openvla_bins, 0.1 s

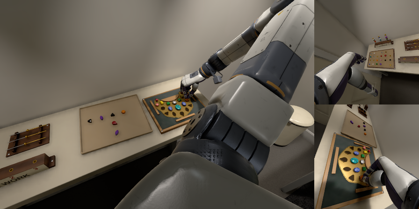R 151 -42 756, 0 69 72, -100 -7 7, 0, tips 15 40 125, 16 53 126, 6 44 74, -10 40 66, -22 39 59. L -579 159 110, 0 70 72, 86 37 -36, 96, tips 15 12 123, 21 -106 124, 4 -106 125, -13 -107 122, -28 -104 102. Head -59 46. Camera 567, 0 -70 -72

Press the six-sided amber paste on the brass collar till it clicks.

128 131 131 128 128 128 0 128 130 127 128 126 127 128 128 127 128 128 126 129 128 126 128 128 128 128 128 128 255 128 128 128 128 128 128 128 128 128 128 128 128 128 128 128 128 128
